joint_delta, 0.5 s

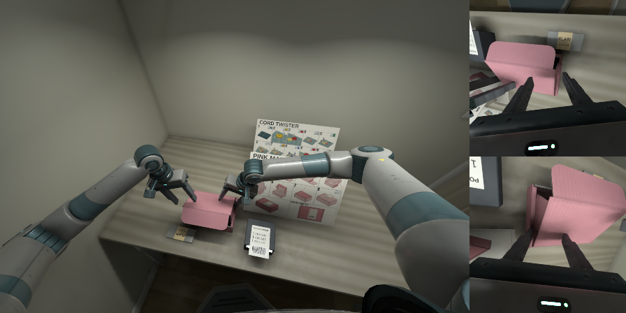R joints 64 30 -98 108 -122 57 -80, 517 -14 98, 10 36 -93, 26 89 37, 71. L joints 38 38 -49 116 62 -98 57, 502 167 165, -1 -21 -98, 5 98 -22, 70. Torso joints 882. Base. Camera 136 -6 807, 68 -6 -73, -9 -100 0

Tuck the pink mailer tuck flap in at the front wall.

R499497498488504497491499 L533475287706332435643500 T499 B500500500
